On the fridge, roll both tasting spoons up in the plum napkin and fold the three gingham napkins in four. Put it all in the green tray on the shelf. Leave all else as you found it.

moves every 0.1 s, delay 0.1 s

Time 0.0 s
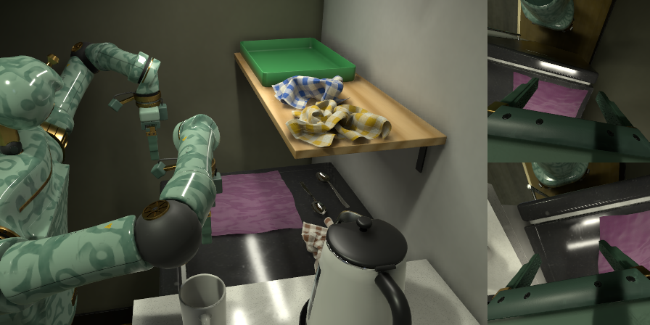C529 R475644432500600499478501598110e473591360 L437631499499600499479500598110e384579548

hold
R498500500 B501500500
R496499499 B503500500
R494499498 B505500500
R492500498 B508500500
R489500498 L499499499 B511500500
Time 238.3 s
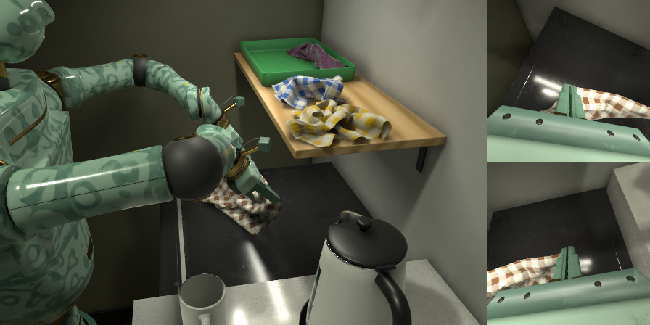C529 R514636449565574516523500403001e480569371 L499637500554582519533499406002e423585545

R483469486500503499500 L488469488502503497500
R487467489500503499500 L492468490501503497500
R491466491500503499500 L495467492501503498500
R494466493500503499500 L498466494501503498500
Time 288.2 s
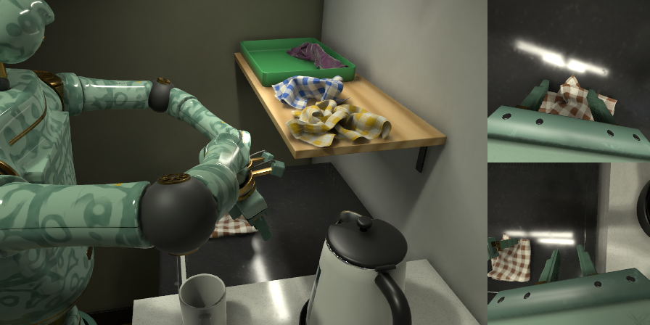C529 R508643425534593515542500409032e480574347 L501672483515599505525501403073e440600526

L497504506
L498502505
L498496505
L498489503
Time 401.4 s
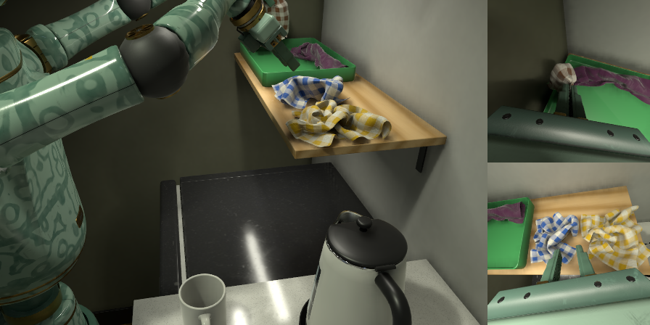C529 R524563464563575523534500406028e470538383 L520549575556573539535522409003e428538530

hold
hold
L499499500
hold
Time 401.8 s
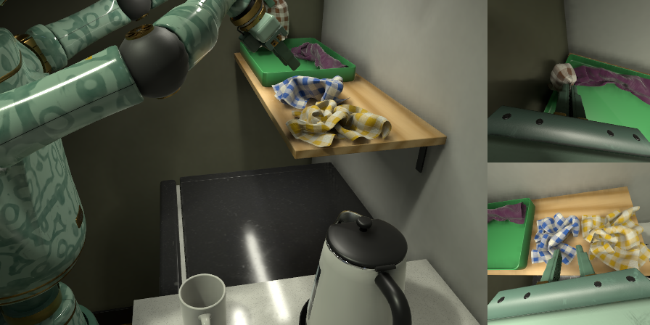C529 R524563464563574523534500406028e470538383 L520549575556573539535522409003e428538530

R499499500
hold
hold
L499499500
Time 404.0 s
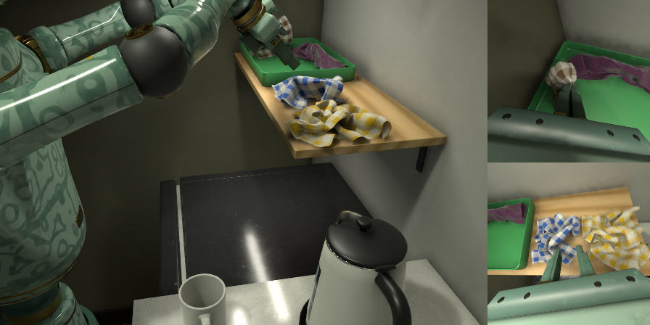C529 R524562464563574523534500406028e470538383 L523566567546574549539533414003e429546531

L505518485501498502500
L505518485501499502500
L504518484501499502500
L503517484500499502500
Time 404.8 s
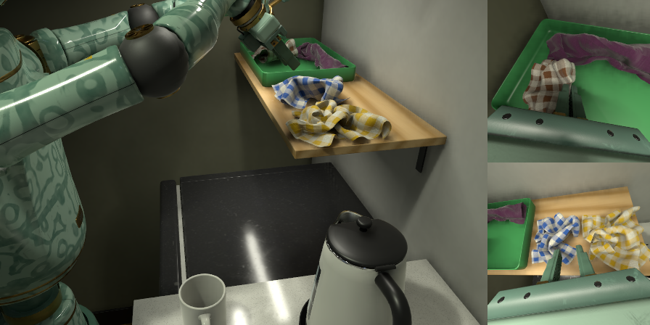C529 R524562464563574523534500406028e470538383 L527581553541575552540536416003e433552528

L501510490
L501506493
L500503496
hold
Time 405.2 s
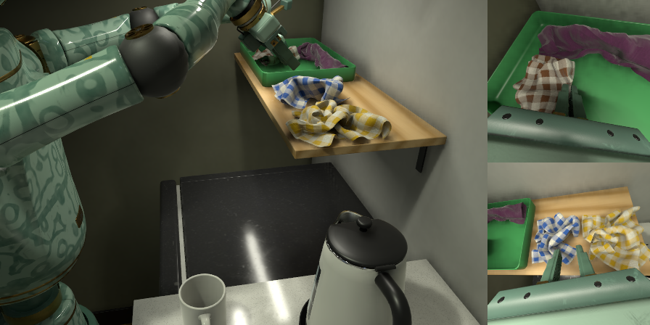C529 R524562464563574523534500406028e470538383 L527584550541575552540537416005e434553527

hold
hold
L500500499499500500504
L500499498499500500510
hold
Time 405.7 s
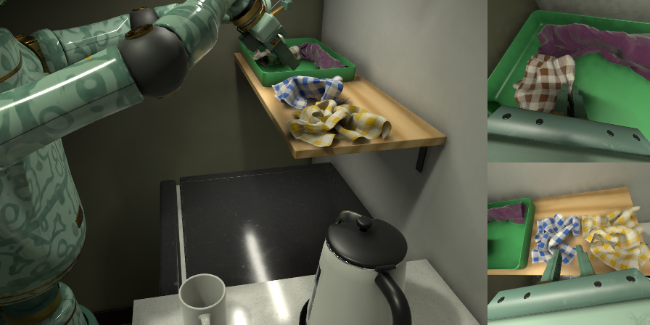C529 R524562464563574523534500406028e470538383 L528584550541575552540536416015e434553527

L500497498500500500508
hold
L499497498
L497493495499501500500
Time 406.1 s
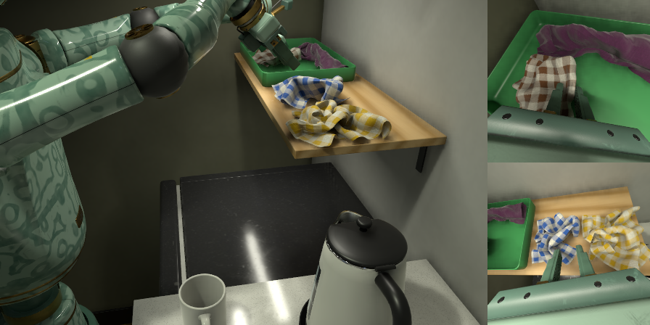C529 R524562464563574523534500406028e470538383 L528583550541575552540536416023e434553527

L495487492498502500504
L493481489496503499500
L492478489494504499500
L491475492493505498500
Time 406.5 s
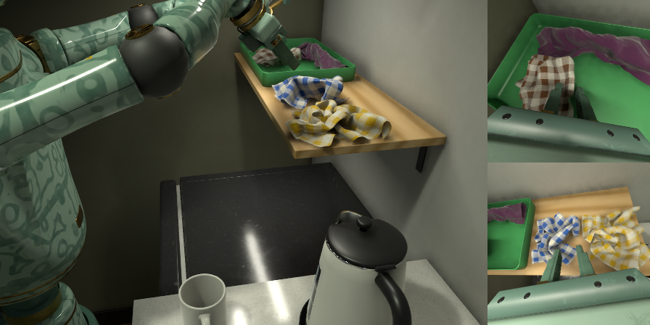C529 R524562464563574523534500406028e470538383 L526578546543577547537532413027e432550529

L492475494491506497500e487489510
L494476496490507495500e487489511
L496479497490507495500e489494509
L497485498492506496500
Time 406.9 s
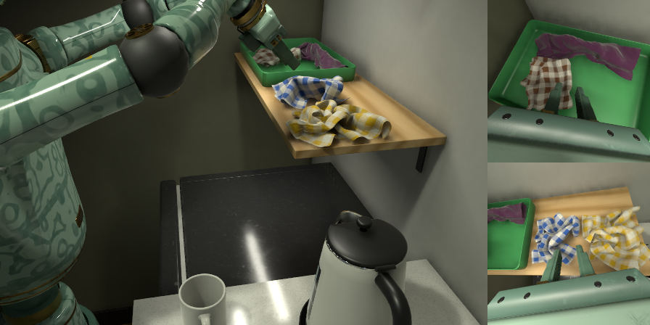C529 R524563464563574523534500406028e470538383 L523568544551580533530519407027e427546534

L498488499494505497500
L499493499497503498500
hold
hold
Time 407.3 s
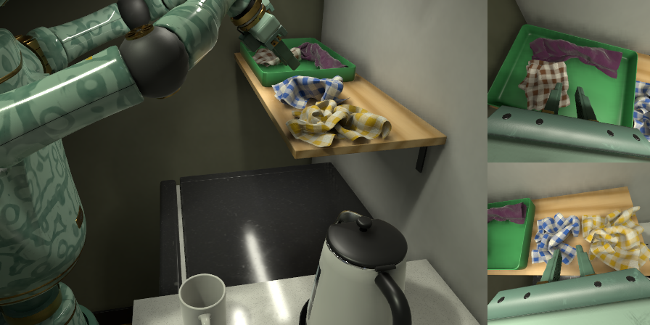C529 R524562464563574523534500406028e470538383 L523564543555580524525511404027e425546535

hold
hold
L502501506498500500509
L505501514497500499523
L508502522496499498500
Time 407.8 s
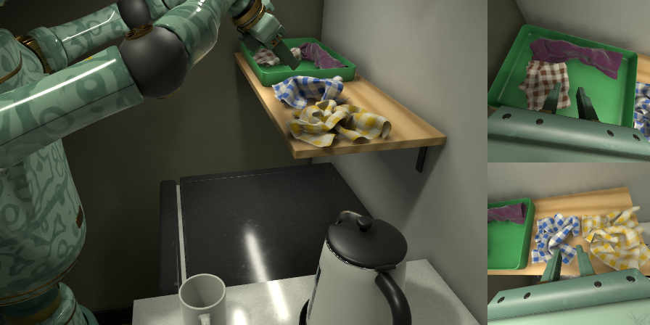C529 R524562464563574523534500406028e470538383 L524564546555580522526509404050e426546534

L511503527495498497509
L511507529496497497500
L511511528497497497509
L510516526498496497500
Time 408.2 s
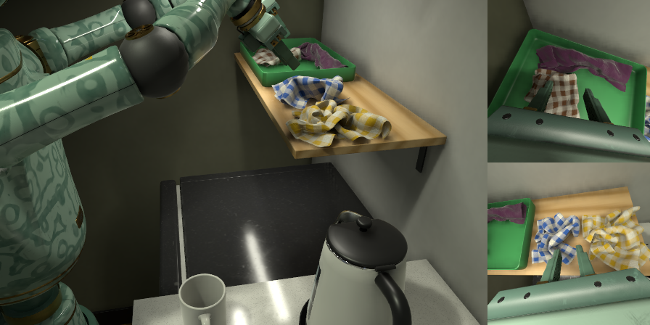C529 R524562464563574523534500406028e470538383 L528567558557580519529502404068e431547529

L510519523499496498500
L508520517499497499500
L505521509500497499500
R499499499 L503517504
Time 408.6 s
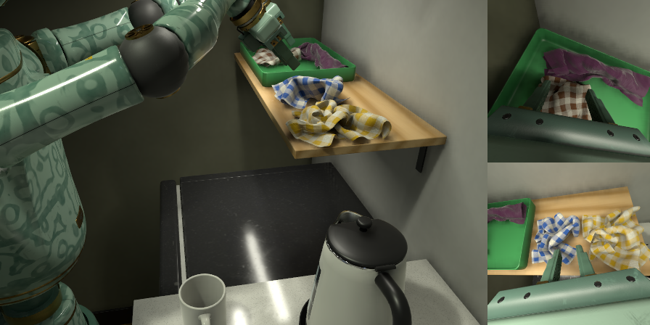C529 R524562464563574523534500406028e470538383 L532576565558579520533499406068e437548523

L500514504
L500509501
L500507500
L500507500
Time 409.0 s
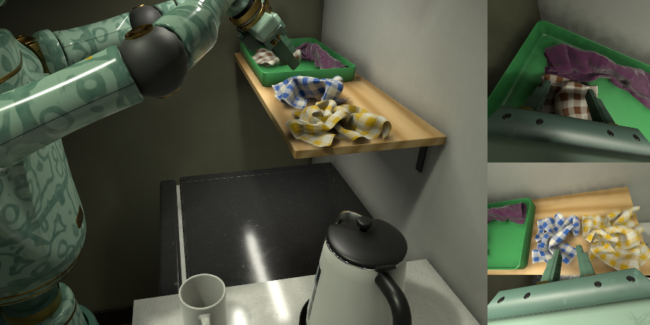C529 R524562464563574523534500406028e470538383 L532581566558579521534500406068e436552525

L500509500
L500509500
L500507500
L500505500
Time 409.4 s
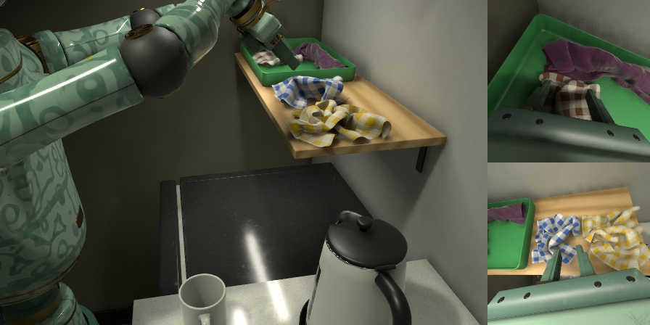C529 R524562464563574523534500406028e470538383 L532584566558579521534500406068e435554526

L500504500
L499503500
hold
hold
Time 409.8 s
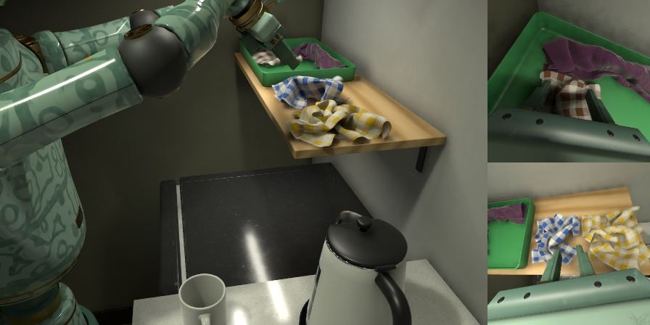C529 R524562464563574523534500406028e470538383 L532585566558578521534500406068e435555527

hold
L499502501
L498502503500501500500
L496502505500502499500
L494502507500503498500
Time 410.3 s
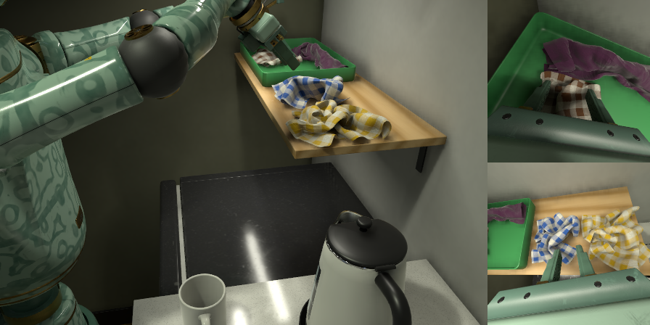C529 R524562464563574523534500406028e470538383 L532585566559578521533500405067e434555528

L494502508500503498500
L494502508500503499500
L494502508500503499500
L494502507501503498500
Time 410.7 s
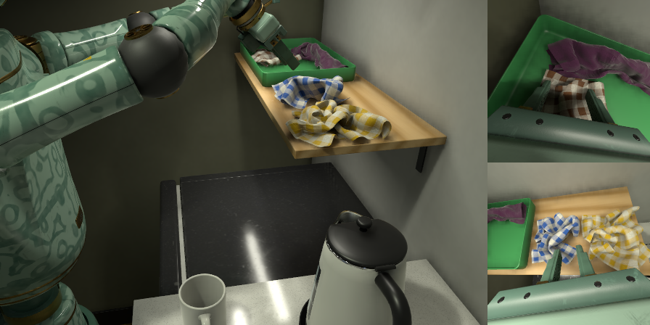C529 R524562464563574523534500406028e470538383 L530585569562576518528500404067e430557533

L494502508500502498500
L495502507500502499500
L496502505500502499500
L497501503
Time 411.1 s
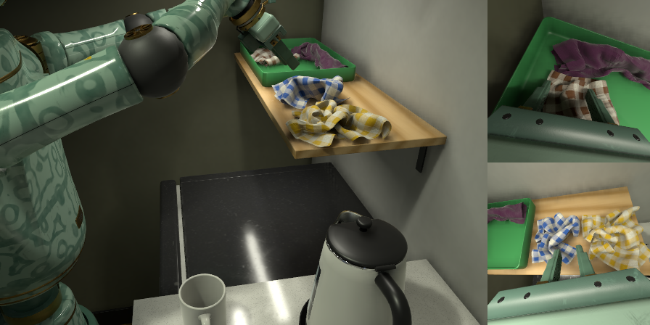C529 R524562464563574523534500406028e470538383 L528585571565574517525500403067e427558536

L496495501
L494488499500500500497e494493505
L492479495e491490507
L490473492500500500492e489489507
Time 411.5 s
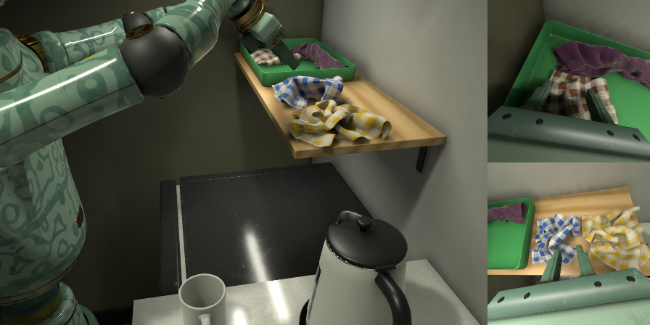C529 R524562464563574523535500406028e470538383 L526580571565574517525500403064e424556538

L490473489e491490506
L491475487500500501491e493488505
L492477483499501501500e494488504
L492479480499501502494e496490501
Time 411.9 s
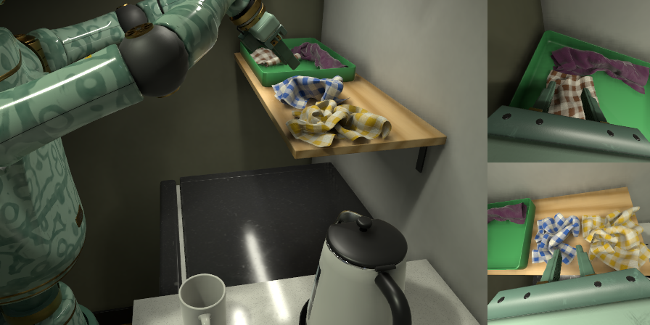C529 R524563464563574523534500406028e470538383 L523570566565575516524500403049e421552540

L494480478e498493501
L495483478500500502497e498494499
L496489483e500494499
L498493488
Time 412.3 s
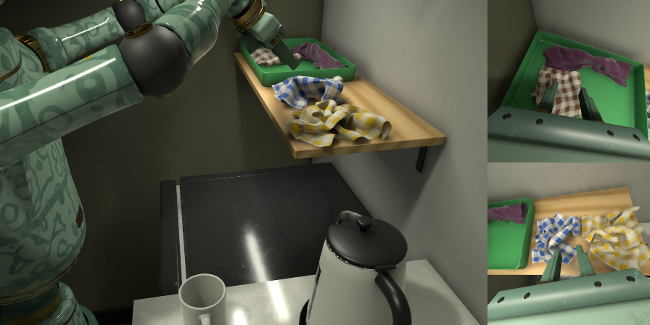C529 R524562464563574523534500406028e470538383 L521563557563576516524500403040e420549540

L499497494
hold
L499499499
hold
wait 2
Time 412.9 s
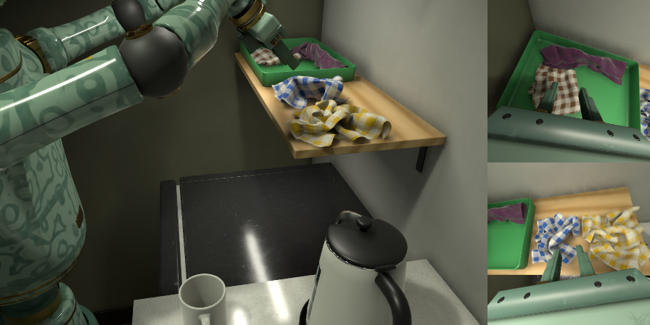C529 R524562464563574523534500406028e470538383 L520563556563576516524500403040e420548540

R500500499500499500500 L499498490500500501497
R501501499500497501500 L499497480499500501494
R502502498500495501500 L499497468499501502500
R503502497500494501500 L498497462500502502496
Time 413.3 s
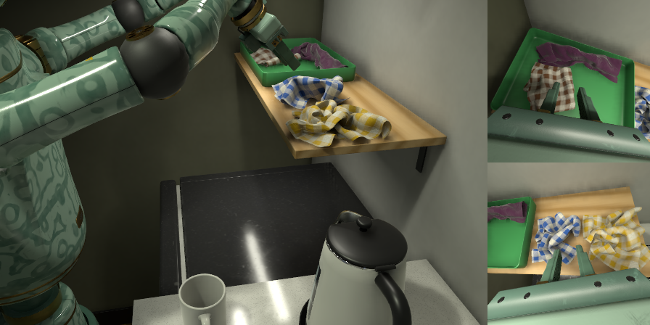C529 R524563464561575525538500407028e470539382 L520562549562577515524499403034e420548540

R503502497499494502500 L498498458500502502500
R502503498499493502500 L497498458499502502500
R501504498499492502500 L497500458499503502500
R501504498499492501500 L498501458500504502495
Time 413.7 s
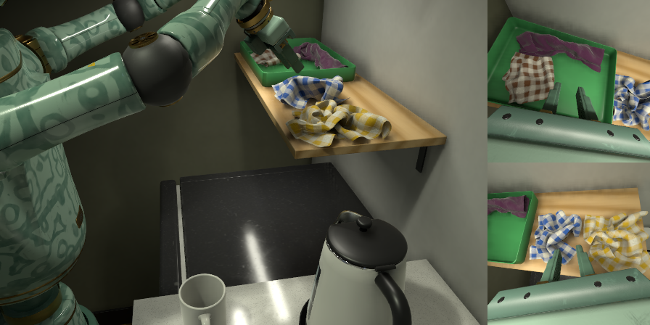C529 R525564463556577530547500412028e472541380 L519561531560579512521500402030e422547539

R501504498499491501500 L498503457500505502500e505494494
R500506498499490502497 L498504457499505501500
R500506498499490502500 L497506457499505501500
R500507498499491502500 L498507460500505502496
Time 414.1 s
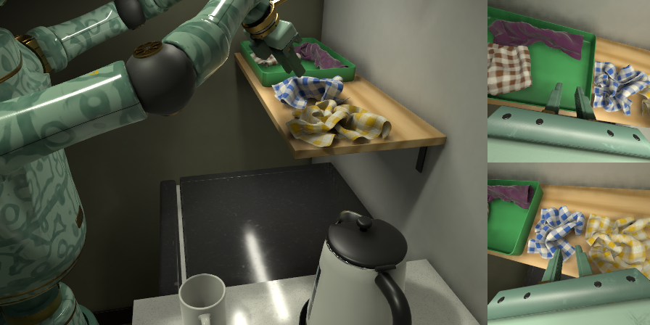C529 R526567462550579536559500419025e473543377 L518563514560580508514500401025e424545536

R500508499499490502500 L499510460500504502500
R501508499499490502500 L500512462500503501500
R502509499498491501500 L500514465499503501500
R501509500498492501500 L500515471499503501500
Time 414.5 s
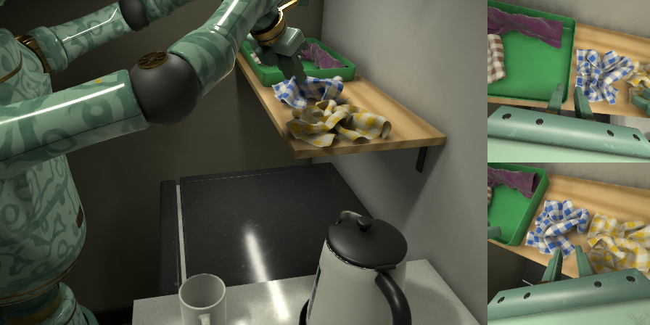C529 R526570462542581541569500428025e474546376 L518568498558581505509500400021e428546532

R501507500499493501500 L500513479500502501500
R500504500500495501500 L500509486
R500502500 L499505492
hold
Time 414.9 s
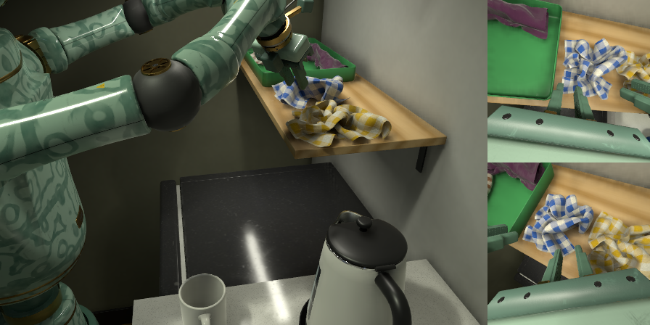C529 R527573462538582543574500433025e474547376 L518573491558582504507500400021e431547530

hold
hold
R500502502500496500500 L501502499
R501504505500493500497 L503505498500499500500
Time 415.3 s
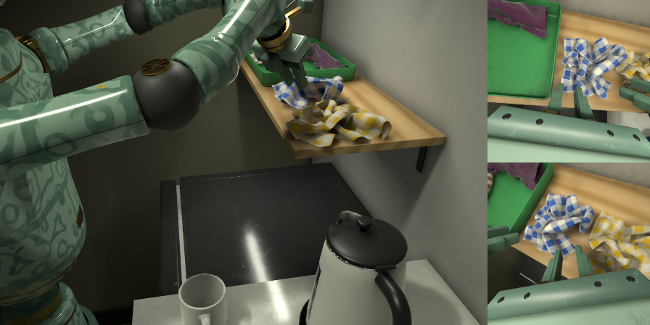C529 R527573463537582544576500435025e474548376 L518573491558582504507500400021e431547530

R501508508500490500500 L504508497
R501510510500488500500 L504510497500498500500
R501512509500489500500 L504512498500498500500
R501512507500491500500 L503512499500498500500
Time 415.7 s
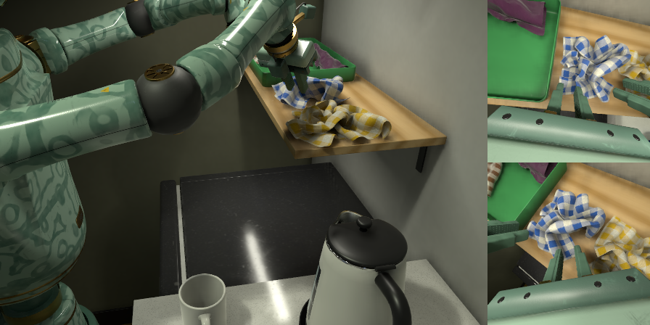C529 R528577466530582549585501447022e474551380 L520577490557582506510500400021e432549528

R501512505500493499500 L502513499
R500512504500494499500 L502513499500499500500
R500512503500496500500 L502513500
R500511502500497500500 L501511500500499500500
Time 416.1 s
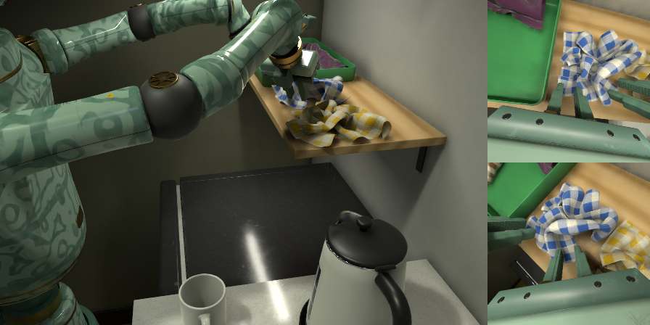C529 R528583468526582551589500455022e474554382 L521583490557582507511500401021e433552528

R500509501 L500508500
R500506500500499500500 L500505500
L500503500
R500501500500500500497
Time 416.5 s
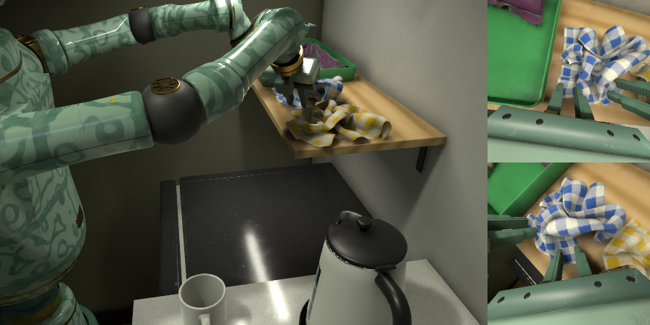C529 R528585469525582552590500457022e474556382 L521585490557582507512500401021e433553528

R500501500500500500496 L500502500
hold
R500501500500500500503
hold
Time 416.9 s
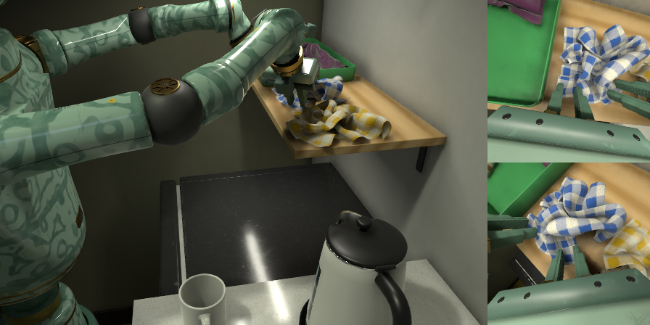C529 R528585469525582552590500457021e474556382 L521585490557582507512500401021e433553528

hold
hold
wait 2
L500495500
L500492500
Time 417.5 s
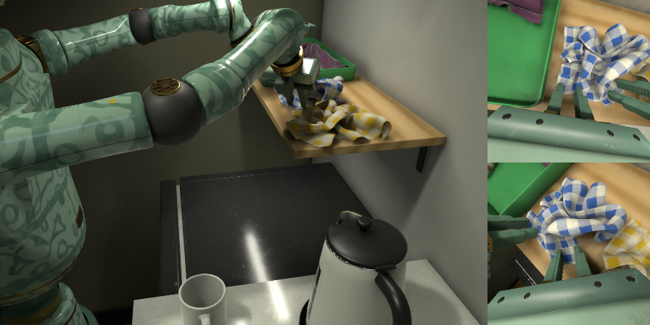C529 R528585469525582552590500457021e474556382 L521586490557582507512500401021e433553528

L501491500
L502493501500500501500
R500502500 L505497502499500502500
L507501502499500503500
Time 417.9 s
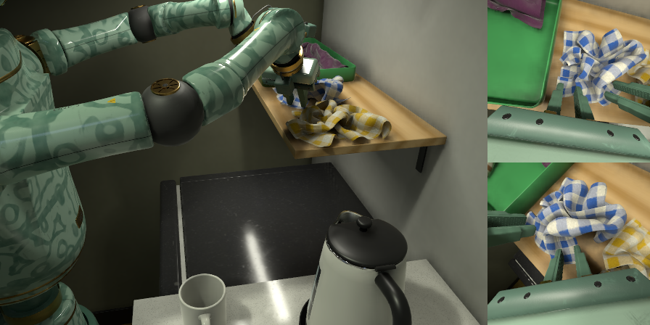C529 R528585469525582552590500457021e474556382 L522583490556582507512500401021e434552527

R500503500 L505505501
R500504501 L502508501
L501509501
R500505501 L500507501
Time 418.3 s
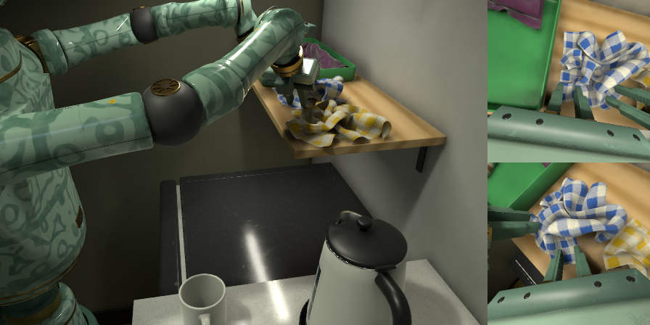C529 R528585469525581552590500457021e474556382 L524585491554584506512500401021e435553526

L500504500
hold
hold
hold
L501501501
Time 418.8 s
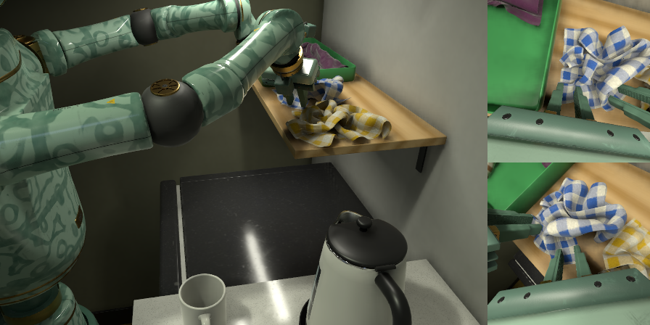C529 R528585469525581552590500457021e474556381 L524586491555584506512500401021e435554526

L502502501
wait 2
R500504501 L501503500
R500503501499500500494 L501504500500499500494
hold
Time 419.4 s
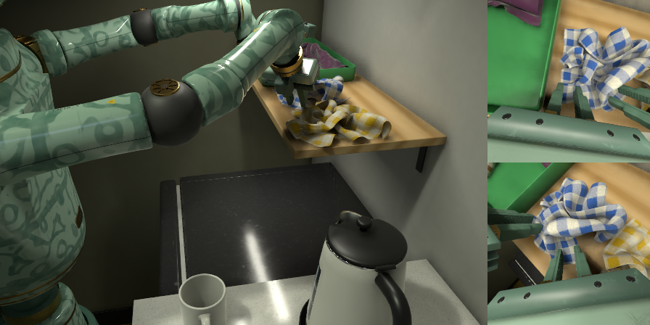C529 R528585469525581552590500457019e474556382 L524586491555583506512500401020e435554526

L501504501500500501500
hold
R501503501500500501495 L501504501500500501495
hold
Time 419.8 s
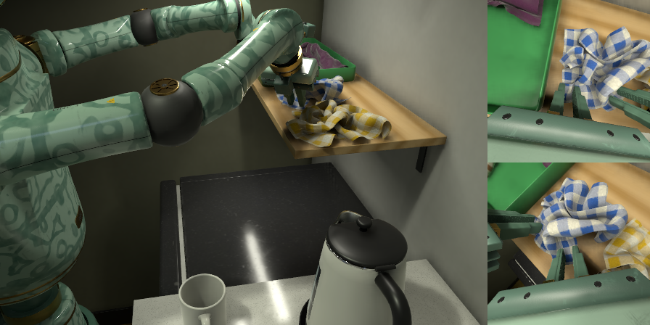C529 R528585469525581552590500457010e474556382 L524586491555584506512499401011e435554526

hold
hold
R501503500499500500497 L501504500500500500496
hold
